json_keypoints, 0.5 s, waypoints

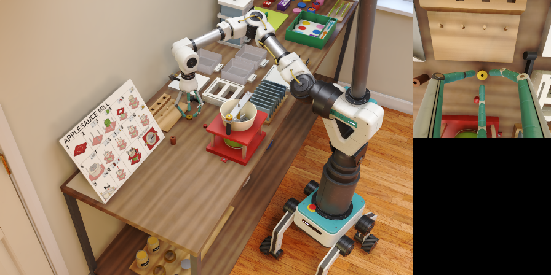R 372 -613 816, 1 0 -100, -99 17 0, 39, tips 0 -26 199, 23 13 200, -22 13 200. Base. Camera 1375 553 2119, -50 -53 -69, -73 69 0
{"arm": {"points": [371.5, -613.8, 935.6, 401.2, -618.3, 815.7, 343.1, -608.2, 815.4], "thumb": [0.0, -25.6, 199.1], "index": [22.8, 12.9, 199.5], "middle": [-22.5, 12.8, 199.5]}, "base": [0.0, 0.0, 0.000]}

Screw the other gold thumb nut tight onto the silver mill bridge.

{"arm": {"points": [372.7, -614.3, 914.4, 395.7, -617.8, 794.2, 347.9, -609.5, 794.6], "thumb": [0.0, -20.5, 199.1], "index": [17.4, 9.8, 199.5], "middle": [-16.9, 9.7, 199.5]}, "base": [0.2, -0.1, 0.000]}
